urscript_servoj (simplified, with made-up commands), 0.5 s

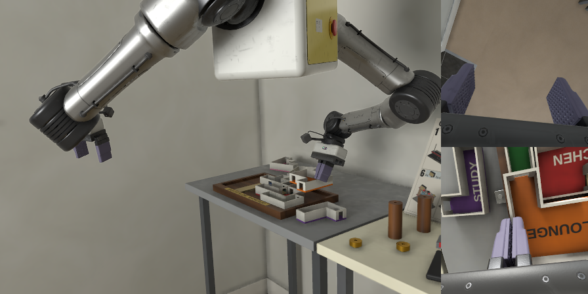R joints -55 -1 44 118 -117 81 -104, 15 -398 92, 24 39 -89, 85 -53 0, 2. L joints 54 11 -61 77 56 -91 134, 561 1 233, 0 -16 -99, -98 18 -3, 94. Torso joints 686. Base. Camera -282 861 462, 45 -87 -20, -89 -44 -6
right: servoj([-0.9558, -0.0102, 0.7757, 2.0630, -2.0370, 1.4132, -1.8085])
right: rq_move(251)
left: servoj([0.9376, 0.1850, -1.0730, 1.3366, 0.9740, -1.5867, 2.3314])
left: rq_move(0)
set_torso([0.686])
set_base([0.000, 0.000, 0.0000])

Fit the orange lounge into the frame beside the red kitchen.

right: servoj([-0.9218, -0.0046, 0.7427, 1.9894, -2.0628, 1.3720, -1.8394])
right: rq_move(254)
set_base([0.000, 0.000, -0.0001])
